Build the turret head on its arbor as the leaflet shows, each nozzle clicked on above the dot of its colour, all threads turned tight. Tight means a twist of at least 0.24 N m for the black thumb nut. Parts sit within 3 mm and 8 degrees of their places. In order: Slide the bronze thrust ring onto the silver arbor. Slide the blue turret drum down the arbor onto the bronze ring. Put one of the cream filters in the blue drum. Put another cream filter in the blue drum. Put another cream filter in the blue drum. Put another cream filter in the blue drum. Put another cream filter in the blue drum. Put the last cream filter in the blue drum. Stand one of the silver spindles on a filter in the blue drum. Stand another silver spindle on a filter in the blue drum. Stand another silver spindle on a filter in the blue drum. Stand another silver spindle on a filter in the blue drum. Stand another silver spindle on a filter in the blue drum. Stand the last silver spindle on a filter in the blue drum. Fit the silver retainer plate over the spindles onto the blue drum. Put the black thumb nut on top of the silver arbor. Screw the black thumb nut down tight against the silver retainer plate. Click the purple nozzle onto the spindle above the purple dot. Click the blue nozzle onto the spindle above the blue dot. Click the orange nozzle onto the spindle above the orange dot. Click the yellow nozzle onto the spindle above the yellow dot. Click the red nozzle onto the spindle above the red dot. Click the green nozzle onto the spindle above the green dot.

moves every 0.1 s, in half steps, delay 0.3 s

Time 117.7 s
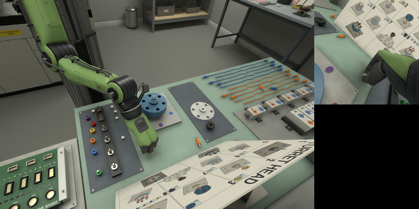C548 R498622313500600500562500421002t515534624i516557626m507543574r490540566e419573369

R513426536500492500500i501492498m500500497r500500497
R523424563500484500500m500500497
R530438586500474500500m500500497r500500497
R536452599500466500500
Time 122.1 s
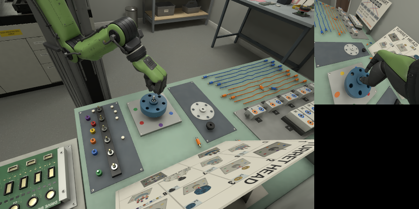C548 R501595352502600504585500447008t515530624i515563626m507543569r490541562e421579392

R461516456506534494500m500500502
R461516456506536494500
R460516455507536492500
R460516455505536491500
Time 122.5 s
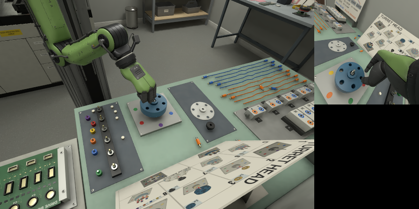C548 R494597344507600507570500429009t515530624i516563626m507544573r490540566e414579387

R458516454505534491500
R454516452505534491500
R454520449503536490500
R454526449503534490500
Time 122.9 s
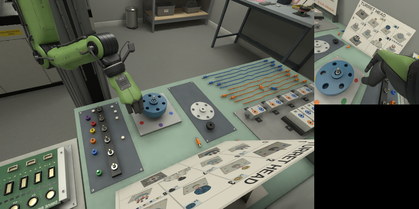C548 R486601334516598508547500412009t515530624i516563626m506543574r490540566e401578378

R454532452503532490500
R462540458502522492500
R473546467500512496500
R484538481499504497500
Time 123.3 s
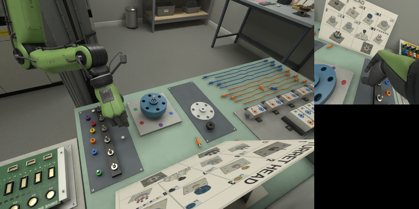C548 R476606324524597506524500403009t515530624i516563626m506543574r490540566e391575372

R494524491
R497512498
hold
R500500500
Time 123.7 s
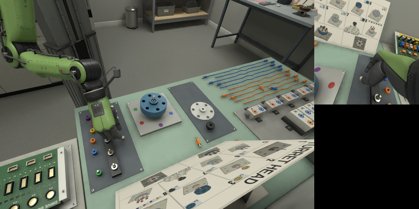C548 R473613319527596505519500402009t515530624i516563626m506543574r490540566e387573371

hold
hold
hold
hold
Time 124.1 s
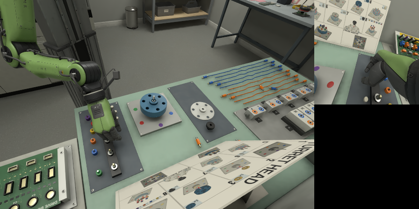C548 R473614319527596505519500402009t515530624i516563626m506543574r490540566e386573371

R497486505t500498500i499502500
R492472509499502502500
R489474514498496508500
R490486517496488514500i500501500
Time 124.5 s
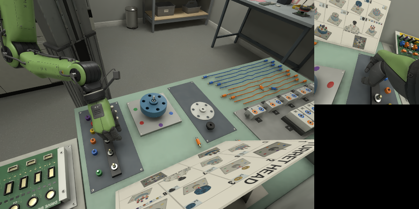C548 R473613319527596505519500402009t515530624i515564626m506543574r490540566e386573371

R490496520496480519500
R490500520494476522500
R489502522494472522500
R489504522492468521500
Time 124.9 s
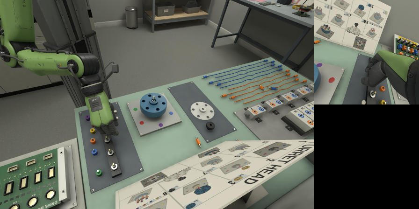C548 R470610323519598505526499404011t515528624i515565626m506544574r490540566e385573371

R489506522490466520500
R490506520490466520500
R493506519490466517500
R493510519489468514500
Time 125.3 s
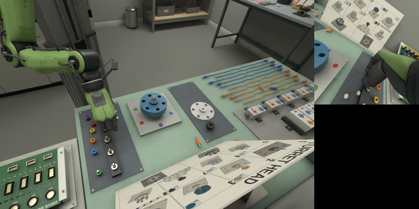C548 R467611327503600501547500412011t515528624i515565626m506544574r490540566e385574373

R492516516492476509500
R493518512497486505500
R495512509499494502500
R498504503
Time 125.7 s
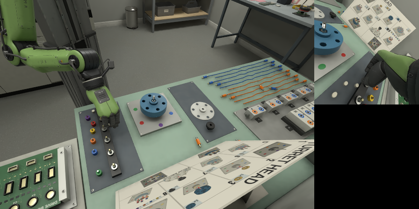C548 R465612330493600494564500423011t515528624i515565626m506544574r490540566e383574376

hold
hold
R500494500
R499490502500504500500
R496490502502510497500
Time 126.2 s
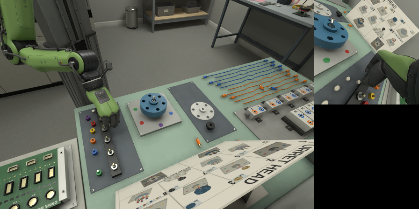C548 R464614331492599493567500426011t515528624i515565626m506544574r490540566e382574377

R492494502506516494500
R489496503508520491500
R489500503508524486500
R488502504510528483500
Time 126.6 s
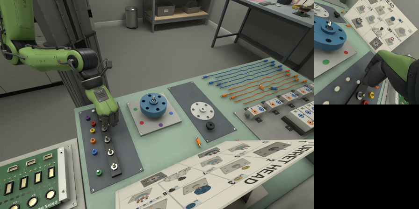C548 R463613331494600495564500423011t515528624i515565626m506544574r490540566e381574377

R485504505511530481500
R485506505510528480500
R485508505509522482500
R491508504504512489500
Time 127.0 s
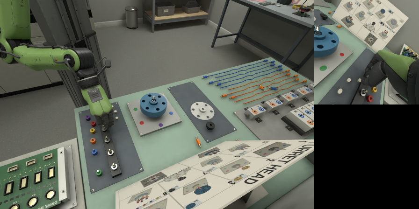C548 R461613332506600503546500411011t515528624i515565626m506544574r490540566e376572376

R495506501
hold
hold
hold
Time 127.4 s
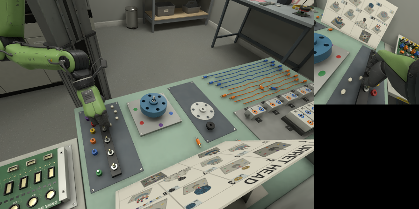C548 R459614333515599506537500407011t515528624i515565626m506544574r490540566e372570377

R505516503500496500500
R510530503500492500500
R508534502500492500500
R503526502
R501516503500498500500
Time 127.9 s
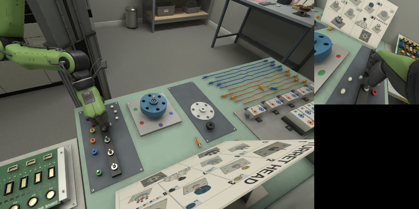C548 R460617333514599506539500408011t515528624i515565626m506544574r490540566e373571378

R499506502
hold
hold
hold
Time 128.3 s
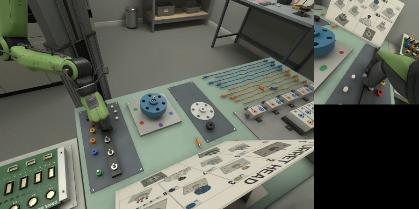C548 R461621334514599507542500409011t515528624i515565626m506544574r490540566e373572379

Rm500500501
hold
Rt500505500i500495500
hold
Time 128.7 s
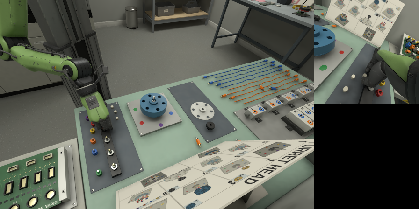C548 R461621334514599506542500409011t515528624i515565626m506544574r490540566e373572379

Rt500505500i500494500
Rt500504500i501494500
Rt500504500i501494500
Rt500504500i501494500
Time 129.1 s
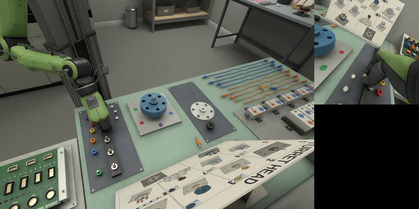C548 R460621334514599506542500409004t515533624i515560626m506544575r490540566e373572379

Rt500503499i500496498m500500499
Rt500507497i501492496m500500497r500500498
R502488501500502500500t501509497i502491496r500500497
R505458503500506500500t501510497m500500497
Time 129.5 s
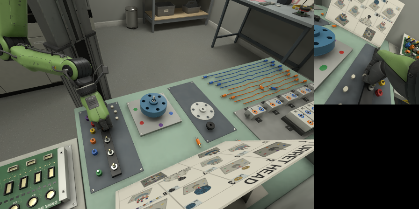C548 R460621334514599506542500409001t515534625i516557626m506544574r490540566e373572379

R523432509t501506499i501495499m500500497r500500497
R548420517500498500500t500502500i500498500m500500497r500500497
R573426526500488500500t500499502i499502502m500500504r500500503
R592442530500478500500t500502501i500499501
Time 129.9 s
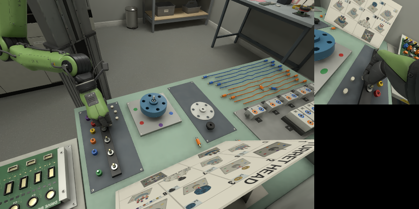C548 R461615334515599506540500408000t515540623i517551624m506544571r490540563e373572378

R603456534502472501500t500504500
R589468530502472501500t500503499m500500501
R550482518500484500500t501507498i501493498m500500498r500500499
Rt500505498i500494498m500500497r500500497
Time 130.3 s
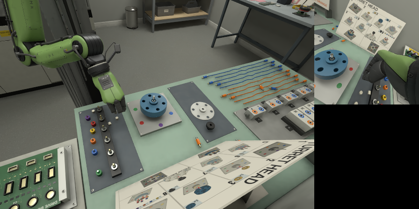C548 R477601339514599507549500413000t515539625i517552626m506544574r490540565e388577380

R499500502m500500497
Rm500500497r500500497
Rt500506499i500498499r500501498
Rt500505499i500499500m500500499r499500500
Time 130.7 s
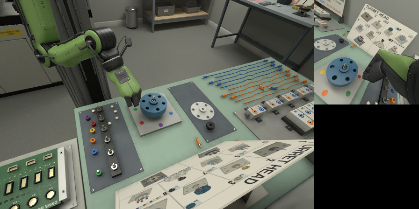C548 R486598342513599509557500418000t515539624i517550625m506544572r490540563e402579384

Ri501500500m500500501r500500502
Rt500504499i500501500m500500503
Rt500505499i500499500r500500502
Rt501504499i499500500
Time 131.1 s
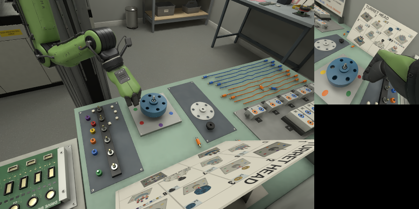C548 R486598342513599509557500418000t514539625i517550625m506544570r490541562e402579384

Rt500505499i500499500m500500501r500500501
Rt501507498i501495498m500500499r500500499
Rm500500497r500500498
Rr500500497
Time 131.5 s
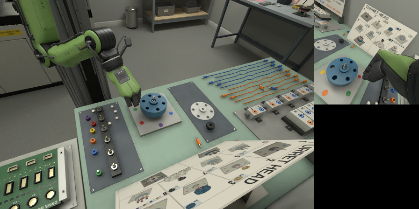C548 R486598342513599509557500418000t515540625i516552626m506544573r490541564e402579384

R498496499t501505498i501496499
R490486497500504500500t500499499i500501500m500500501r500500501
R478482494499508502500t500491500i499509501m500500503r500500503
R453500488497508505500t500486500i498514500m500500504r500500504
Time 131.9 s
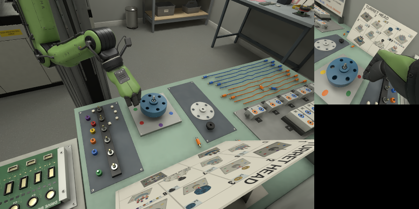C548 R486598342513599509557500418000t515542624i517553626m506544570r490541562e402579384

R435522484494506510500
R421544480492502514500
R419556479491496515500t500498500
R430562481492494514500
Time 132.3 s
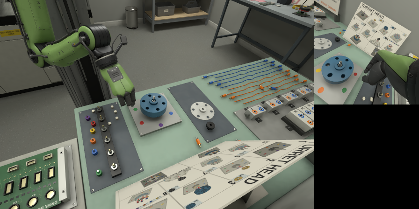C548 R477598340510599506553500415009t515530624i515564626m506544574r490541565e394578381

R448560485494492510500
R470548491
R486532496499496502500
hold
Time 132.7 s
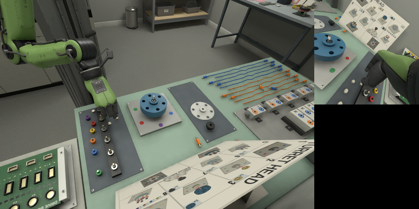C548 R462610336500600501556500417013t515528624i515566626m506544574r490541566e379574379

R500504500
hold
hold
R507508481500504500500
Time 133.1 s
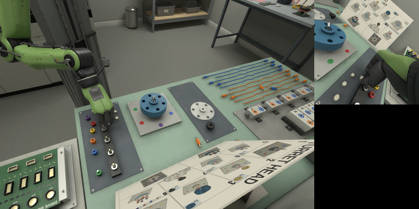C548 R461615335500600500558500418013t515528624i515566626m506544574r490541566e376573379

R512516468500508500500
R511520474500504500500t500501500
R503520490
R501514498498498499500
R499508502
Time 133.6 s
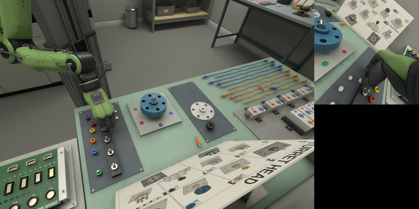C548 R462617331499600500555501416012t515528624i515566626m506544574r490541566e379574377

R503504502500498500500
R505504503500498500500
R508502502500496500500
R507504504
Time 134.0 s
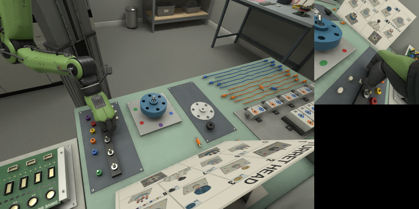C548 R463619331500600500556500417011t514529624i515566626m506544574r490541566e380574378

R507504504500496500500t501499501
R509504505500496500500
R509504505500496500500
R507506504
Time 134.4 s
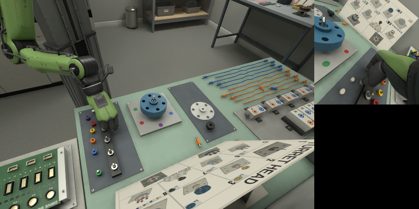C548 R464619332500600500558500419011t514529624i515566626m506544574r490541566e381574379

R505506503500498500500
R503506502500498500500
R502502501
R500498500t500498500
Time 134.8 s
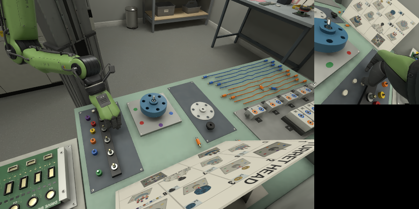C548 R466619333500600500560500420011t515529625i515566626m506544574r490541566e382575380

R500488500500502500500
R496480502t500500499
R484478511
R471482520
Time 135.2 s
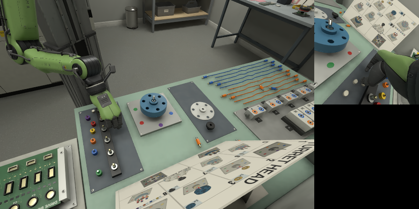C548 R467619333500600500560500420013t516527625i515566626m506544574r490541566e383575380

R475490518t499500500
R490496508
hold
hold
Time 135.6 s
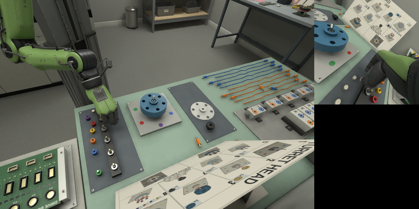C548 R462615336500600500560500420012t516528624i515566626m506544574r490541566e378574380

hold
R500510500501498505500
R498518499501496510500
R499524497502496508500
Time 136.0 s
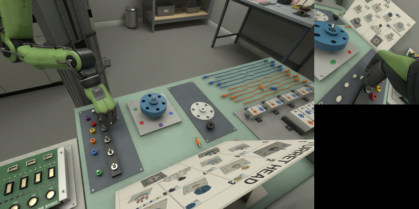C548 R462615336500600500560500420012t515528624i515566626m506544574r490541566e378574380

R501524498501496503500
R500520500
R499516502500498500500
R499510502500498500500
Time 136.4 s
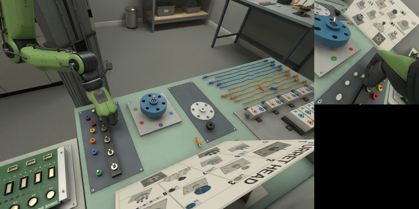C548 R462619336495600501562504422012t515528624i515566626m506544574r490541566e380575381

R500506500
R500504500
hold
hold
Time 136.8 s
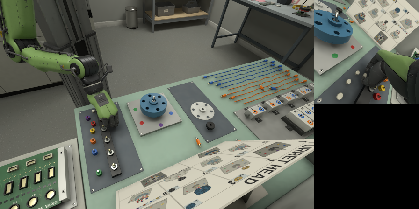C548 R462621336495600501563503422012t515528624i515566626m506544574r490541566e380575382

Rt500504500i500495500
hold
Rt500504500i501494500
Rt500504500i501493499
Rt500504500i501494500
Rt500504500i501495500
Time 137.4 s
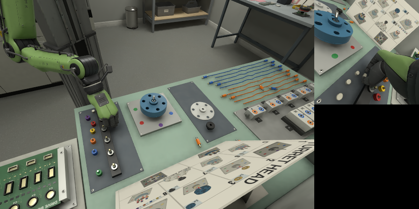C548 R462621336496600500563503422007t515531624i515563626m506544574r490541566e380575382

Rt500501500i500499500
Rt501504498i501494497m500500499r500500499
Rt501506498i501492497m500500497r500500497
Rt500508498i501492497
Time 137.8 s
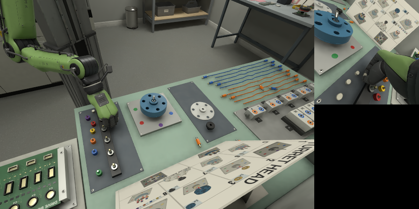C548 R462621336496600500563503422002t515534625i516559626m506544574r490541566e380575382

R499500502m500500497r500500497
R499496502m500500497r500500497
R500490500500502500500t501507498m500500497
R503482499m500500497r500500497
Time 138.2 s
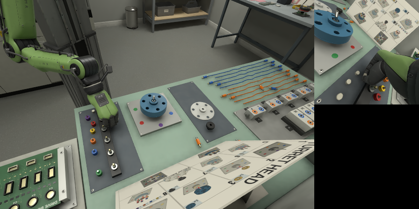C548 R462622336496600500563503422001t515534624i516557625m506544571r490541563e380575382

R505476499500502500500
R510474499m500500497r500501498
R522474490500504500500
R537480473500506500500
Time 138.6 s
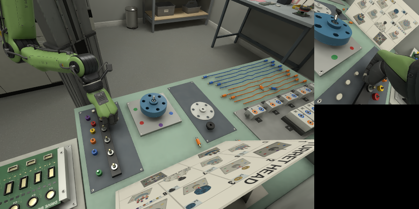C548 R462618336495600501562503422001t515534624i516557625m506544568r490541559e380575381

R552488457500506500500
R561494446500506500500
R549498453500506500500
R524498475
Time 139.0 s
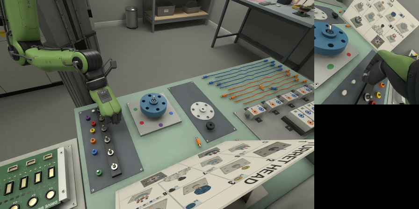C548 R469614331496600501559503420001t515534624i516557625m506544566r490542558e389576378

R504498493
hold
hold
hold
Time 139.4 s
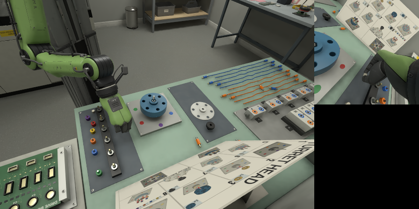C548 R476614325495600501557504418001t515534624i516557625m506544566r490542558e397576374

R506502494499502495500
R511504490500506488500
R516506484504516486500t502508498i501493498m500500499r500501499
R521508480508522484500
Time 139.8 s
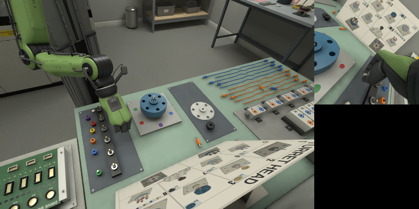C548 R476614324497600501557502418001t515534624i516557625m506544566r490542558e397576374

R523508477509526482500
R523508477509526482500
R524506475507524481500
R526508476508524479500
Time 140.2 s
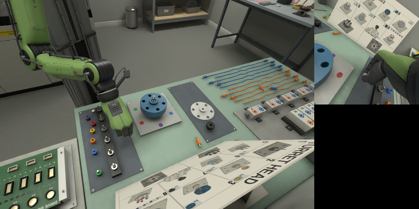C548 R481616321509600505545500411001t515535624i516558626m506544565r490543557e399576373

R526510476506522478500
R527510474507522476500
R528510473506520475500
R531512472504518474500
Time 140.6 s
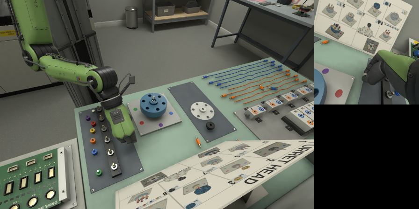C548 R487617316524597508529500404001t515535624i516558626m506544565r490543557e402575371

R531516476505514473500
R529520483504512474500
R519518492503508483500
R507510497
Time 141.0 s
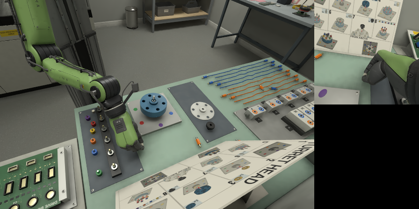C548 R494620311542590507516500401001t515535624i516558626m506544565r490543557e406575370

hold
hold
hold
hold
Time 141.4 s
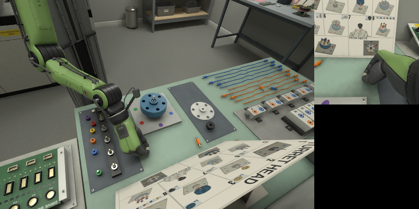C548 R497623310549587507513501401001t515535624i516557626m506544565r490543557e407575370

Rt501505498i501494498
R500500500t500502500i500498500
Rt500499500i500501500
Rt500498500i500502500
Rt500497500i499503500
Rt500496500i499504500
Rt500493500i499506500m500499503r500499504
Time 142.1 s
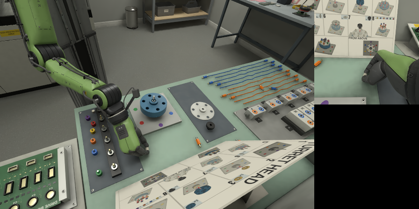C548 R497622309549587507513500401003t515533625i516558626m506544565r490543557e407575370

Rt500493500i500506500m500498504r500499505
Rm500500507r500499505
Rt500499500m500500505r500499505
Rt500501500m500501504r500499504
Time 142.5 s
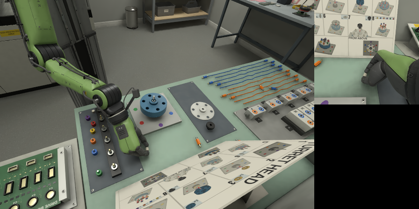C548 R497622309549587507513500401010t515528624i515563626m506543566r490542559e407575370

R500494500
R502488501m500500502
R502476501499498506500t500502500
R502472501498494515500
